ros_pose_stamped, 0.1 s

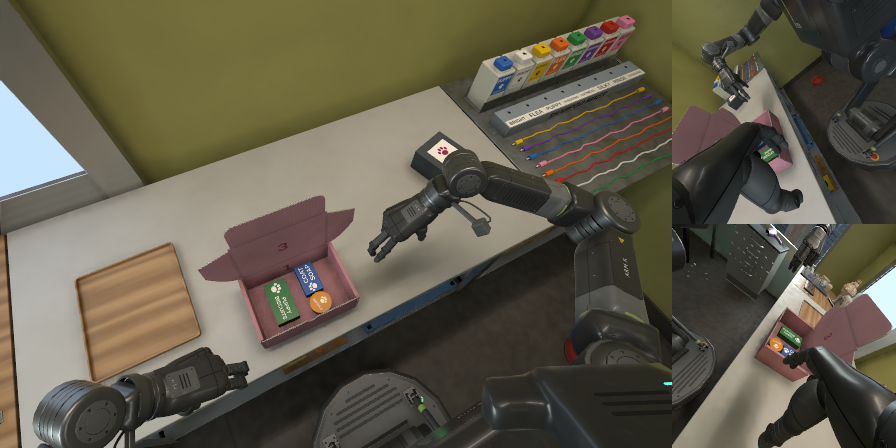R 410 -138 156, -1 -1 -100, 6 100 -1, 96, tips 15 -12 123, 24 104 125, 6 106 125, -10 40 66, -21 39 60. L 300 305 197, 0 0 -100, -3 100 0, 61, tips 15 -9 124, 23 -85 125, 6 -85 125, -10 -40 66, -21 -39 59. Base. Camera 180 170 859, 42 -26 -87, -46 -89 4
right_pose: {position: {x: 0.4101, y: -0.1381, z: 0.1556}, orientation: {x: -0.032, y: -0.999, z: 0.003, w: 0.004}}
right_gripper: {position: 0.0960}
right_thumb: {thumb_x: 0.0150, thumb_y: -0.0125, thumb_z: 0.1229}
right_index: {index_x: 0.0237, index_y: 0.1044, index_z: 0.1248}
right_middle: {middle_x: 0.0064, middle_y: 0.1060, middle_z: 0.1254}
right_ring: {ring_x: -0.0098, ring_y: 0.0402, ring_z: 0.0659}
right_little: {little_x: -0.0214, little_y: 0.0392, little_z: 0.0597}
left_pose: {position: {x: 0.2999, y: 0.3045, z: 0.1970}, orientation: {x: 0.013, y: -1.000, z: 0.000, w: 0.000}}
left_gripper: {position: 0.0615}
left_thumb: {thumb_x: 0.0151, thumb_y: -0.0086, thumb_z: 0.1244}
left_index: {index_x: 0.0234, index_y: -0.0851, index_z: 0.1254}
left_middle: {middle_x: 0.0064, middle_y: -0.0851, middle_z: 0.1253}
left_ring: {ring_x: -0.0099, ring_y: -0.0404, ring_z: 0.0658}
left_little: {little_x: -0.0212, little_y: -0.0390, little_z: 0.0594}
base: {forward: 0.0000, left: 0.0000, turn_left: 0.000}

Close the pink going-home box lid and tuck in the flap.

right_pose: {position: {x: 0.4111, y: -0.1349, z: 0.1584}, orientation: {x: -0.041, y: -0.999, z: -0.009, w: -0.002}}
right_thumb: {thumb_x: 0.0151, thumb_y: -0.0122, thumb_z: 0.1226}
right_index: {index_x: 0.0240, index_y: 0.1058, index_z: 0.1241}
right_middle: {middle_x: 0.0062, middle_y: 0.1054, middle_z: 0.1251}
right_ring: {ring_x: -0.0098, ring_y: 0.0401, ring_z: 0.0660}
right_little: {little_x: -0.0211, little_y: 0.0392, little_z: 0.0598}
left_pose: {position: {x: 0.3002, y: 0.3046, z: 0.1970}, orientation: {x: 0.013, y: -1.000, z: 0.000, w: 0.001}}
left_gripper: {position: 0.0616}
left_thumb: {thumb_x: 0.0152, thumb_y: -0.0087, thumb_z: 0.1244}
left_index: {index_x: 0.0234, index_y: -0.0852, index_z: 0.1254}
left_middle: {middle_x: 0.0064, middle_y: -0.0852, middle_z: 0.1253}
left_ring: {ring_x: -0.0099, ring_y: -0.0404, ring_z: 0.0659}
left_little: {little_x: -0.0210, little_y: -0.0390, little_z: 0.0594}
base: {forward: 0.0000, left: 0.0001, turn_left: 0.000}
